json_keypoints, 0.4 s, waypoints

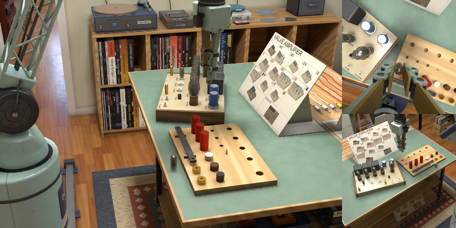R 684 135 235, 0 -1 -100, 23 -97 1, 19. Camera 233 -1270 809, 19 87 -45, 98 -22 0
{"arm": {"points": [683.6, 136.5, 354.5, 679.6, 154.1, 234.3, 688.5, 115.9, 234.8]}}

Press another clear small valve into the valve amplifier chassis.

{"arm": {"points": [674.1, 284.5, 366.5, 671.4, 294.3, 246.5, 676.0, 274.9, 246.5]}}
